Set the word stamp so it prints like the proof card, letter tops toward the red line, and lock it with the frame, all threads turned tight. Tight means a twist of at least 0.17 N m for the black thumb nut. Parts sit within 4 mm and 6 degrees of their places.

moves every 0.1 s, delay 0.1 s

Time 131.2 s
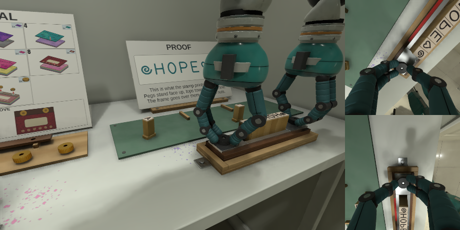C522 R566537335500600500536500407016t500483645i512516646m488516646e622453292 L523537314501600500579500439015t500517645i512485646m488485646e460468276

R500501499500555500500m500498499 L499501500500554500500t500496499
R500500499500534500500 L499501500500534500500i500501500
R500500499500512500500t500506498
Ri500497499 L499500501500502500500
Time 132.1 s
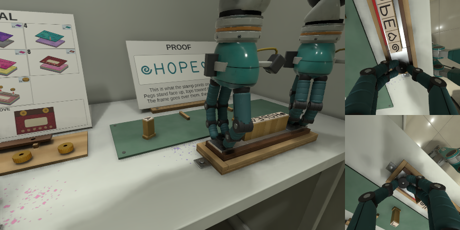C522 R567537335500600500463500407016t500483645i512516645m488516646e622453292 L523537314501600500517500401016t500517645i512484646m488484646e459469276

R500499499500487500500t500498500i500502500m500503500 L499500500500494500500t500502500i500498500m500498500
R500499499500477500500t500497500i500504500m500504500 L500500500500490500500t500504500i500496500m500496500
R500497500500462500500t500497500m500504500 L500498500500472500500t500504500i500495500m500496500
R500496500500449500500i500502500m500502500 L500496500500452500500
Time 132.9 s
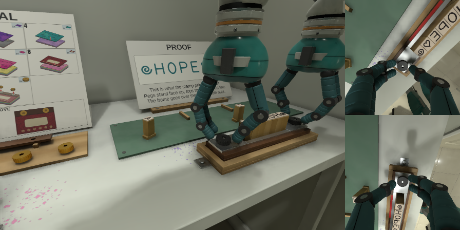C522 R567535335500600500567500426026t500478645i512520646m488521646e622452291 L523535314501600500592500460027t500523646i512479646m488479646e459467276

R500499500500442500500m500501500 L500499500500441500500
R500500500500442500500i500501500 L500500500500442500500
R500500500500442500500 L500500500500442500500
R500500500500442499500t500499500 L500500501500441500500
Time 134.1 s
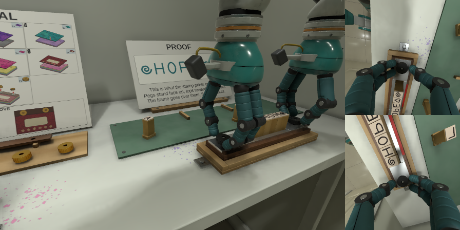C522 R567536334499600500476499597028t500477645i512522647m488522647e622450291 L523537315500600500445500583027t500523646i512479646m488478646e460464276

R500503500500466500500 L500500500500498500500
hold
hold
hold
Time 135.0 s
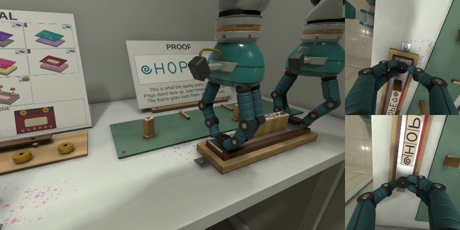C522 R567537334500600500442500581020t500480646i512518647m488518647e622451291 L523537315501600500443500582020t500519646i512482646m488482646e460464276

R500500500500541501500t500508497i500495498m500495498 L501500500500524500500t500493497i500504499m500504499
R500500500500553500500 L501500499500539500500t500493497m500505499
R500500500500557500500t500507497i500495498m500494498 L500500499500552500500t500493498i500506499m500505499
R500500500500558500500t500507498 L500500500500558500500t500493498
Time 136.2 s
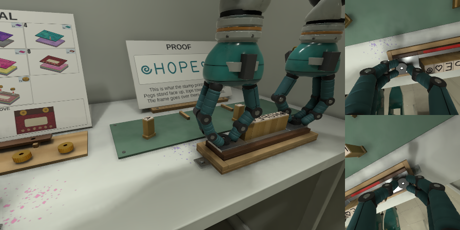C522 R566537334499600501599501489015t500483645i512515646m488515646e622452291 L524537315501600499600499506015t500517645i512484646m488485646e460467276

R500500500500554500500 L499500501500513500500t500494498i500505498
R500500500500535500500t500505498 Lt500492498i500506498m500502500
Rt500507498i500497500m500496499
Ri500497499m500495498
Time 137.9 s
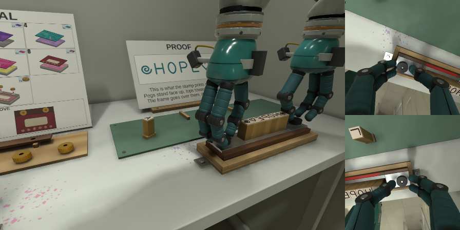C522 R567536334499600500591501542027t500478645i512521646m488521646e622451291 L523536315500600500566500575026t500522646i512479646m488480646e460466276

R499504499500446500500i500501500 L500501500500488500500
R500503499500465500500t500499500
hold
hold
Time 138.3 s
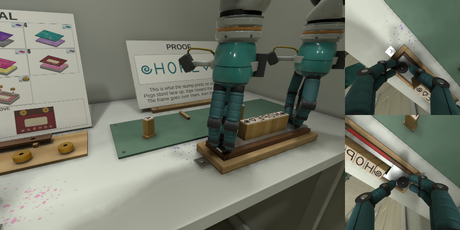C522 R567537334499600500540501592027t500477645i512522647m488522646e622452291 L523537315500600500540500592027t500523646i512479646m488478647e460466276

hold
Rt500505500i500495500m500495500 Lt500495500i500504501m500505500
hold
Ri500495500 Lt500495500i500504500m500505500
Rt500505500i500495500m500495500 Lt500499500i500506500m500505500
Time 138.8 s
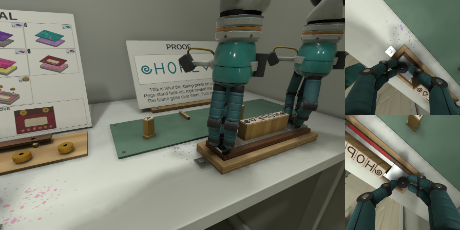C522 R567537334499600500539501592021t500481645i512518647m488518646e622452291 L523537315500600500541500591021t500520646i512481647m488482647e460466276

Rt500499500i500495500m500495500 Li500506500m500505500
Rt500499500i500495500m500495500 Lm500502500
Rt500505498i500496499m500497499 Lt500493498i500503499m500504499
Rt500516494i500491496m500491496 Lt500484494i500509496m500510496
Rt500524489i500485493m500485493 Lt500475488i500516492m500517492
Rt500525488i500482492m500483492 Lt500474487i500518491m500519491
R500500501501502499500i500482492 L500500500500502500500t500475488i500519492
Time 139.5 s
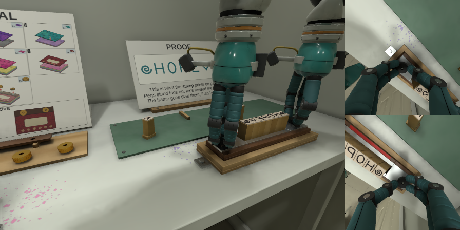C522 R567537334499600500539501592014t500483645i512514647m488514646e622452291 L523537315500600500541500591015t500518645i512485647m488486647e460466276

R500500501501505499500t500523489 L500500500500505500500
R499500501500510500500 L499499500500510500500m500518492
R500500500500515500500 L499499500500515500500
R500500500500518500500 L500500500500518500500
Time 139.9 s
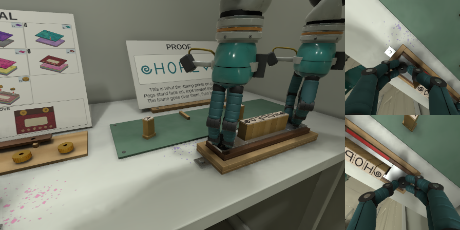C522 R566537334499600500546500589013t500484645i512514646m488514646e622452291 L523537315500600500548500588014t500517645i512485647m488487646e460466276

R500500500500519500500 L500500500500519500500
R500500500500519500500 L500500500500518500500
R500500501500519500500 L500500500500518500500
R500500501500519500500 L500500500500519500500i500520491m500515494
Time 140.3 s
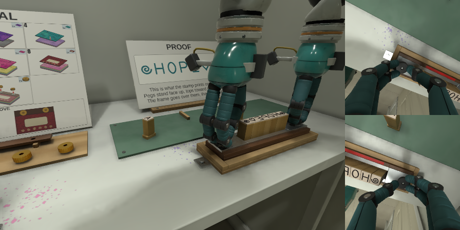C522 R566537334500600500568500573013t500484645i512514646m488514646e622453292 L523537315500600500570500572013t500517645i512485647m488488646e460467276

R500500501500519500500 L499500500500519499500
R500500500500519500500 L499500500500519499500
R501500501500519500500 L500499501500519500500
R501500501500519500500 L500499501500519501500
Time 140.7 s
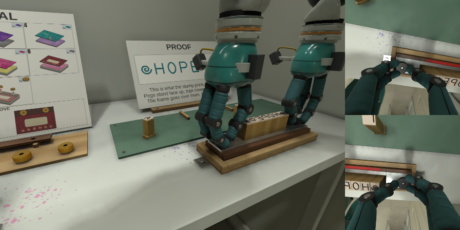C522 R566537334500600500586500551013t500484645i512513646m488514646e622453292 L523537315501600500587499550012t500516645i512485647m488489646e460467276

R501500500500519500500 L500500501500519500500
R501500500500519500500 L499500501500519500500
R500500500500519500500 L499499501501519500500
R501500500500515500500i500484493m500481492 L499499501501514500500
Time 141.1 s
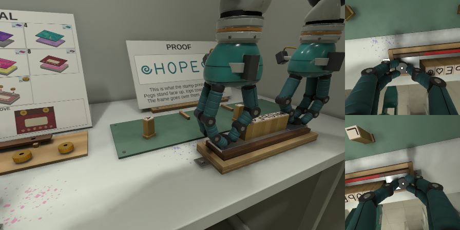C522 R566537335500600500596500526013t500484645i512513646m488515646e622453292 L524537314501600499597499524012t500516645i512485647m488489646e460467276

R501500500500508500500 L499499501500507500500
hold
hold
Rt500517492i500488495m500485494 Lt500482492i500516493m500510496
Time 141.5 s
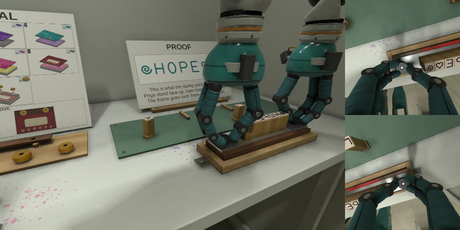C522 R566537335499600500599501514013t500484645i512513646m488515646e622453292 L524537314501600500599499511012t500517645i512485647m488489646e460467276

Rt500506498i500496499m500495499 Lt500494498i500506498m500503499
Rt500499500i500501500m500501500 Lt500501500i500499500m500499500
Rt500498500i500502500m500502500 Lt500502500i500498500m500498500
Rt500498500i500504500m500503500 Lt500503500i500497500m500496500
Rt500497500i500505500m500504500 L500500502t500503500i500496500m500495500
Rt500495500i500510500m500506500 Lt500506500i500494500m500489500
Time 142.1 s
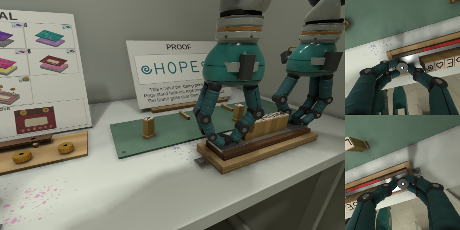C522 R566537335500600500599500513019t500480645i512514646m488517647e622453292 L523537314501600500599500511018t500520646i512482647m488487646e460467276

Rt500494500i500510500 Lt500507500m500489500
Rt500496500i500506500m500503500 Lt500507500i500497500
Ri500501500 Lt500507500m500497501
R499499500t500497501 L502499500m500501501
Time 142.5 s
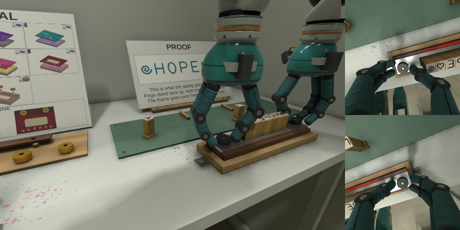C522 R567537335500600500599500513030t500477645i512524646m488523647e622453291 L523537315500600500599500511029t500523645i512477647m488476646e460467276

R499492500 L502491499t500506501
R500481500t500497501 L501481499t500506501
R504467502t500499500 L496467497t500502501
R508457504t500501500 L492457496t500496500
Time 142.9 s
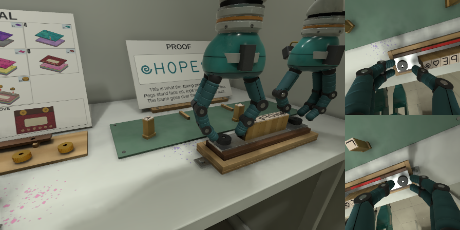C522 R567533335499600500599501513032t500474646i512523646m488523647e622450290 L523533315501600500599499511035t500529645i512477647m488477647e459465276

R510457505t500502500 L490456495t500495500
R510463505 L490463495
R508474504e502493493 L492474496
R506483503 L494483498t500499500
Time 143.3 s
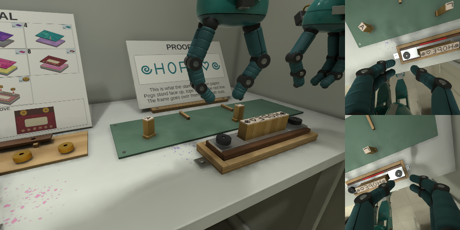C522 R570516337500600501599500513031t500476646i512523646m488523647e622441285 L519515313501600500599499511031t500525646i512477647m488477647e454455276

R503492502 L498491499
hold
R500500500 L500500500
hold
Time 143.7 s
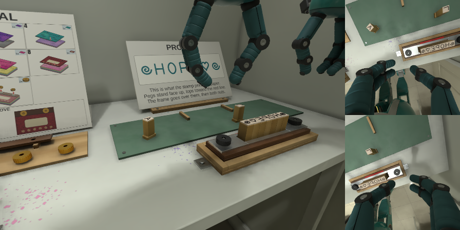C522 R572512337500600500599500513030t500476646i512523646m488523647e623441284 L518511312500600500599500511030t500524646i512477647m488477647e452452275

hold
hold
hold
hold
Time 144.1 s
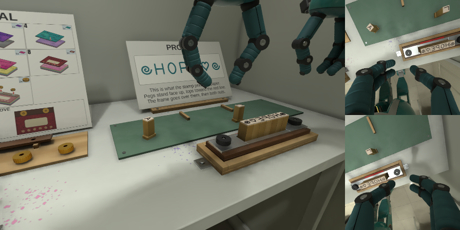C522 R572512337500600500599500513030t500476646i512523646m488523647e623441284 L518511312500600500599500511030t500524646i512477647m488477647e452452275

hold
hold
hold
hold
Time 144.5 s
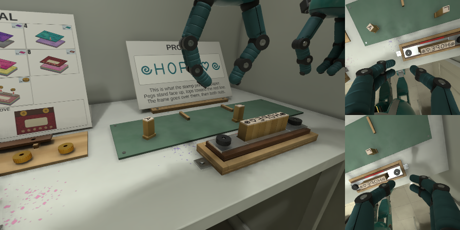C522 R572512337500600500599500513030t500476646i512523646m488523647e623441284 L518511312500600500599500511030t500524646i512477647m488477647e452452275

done
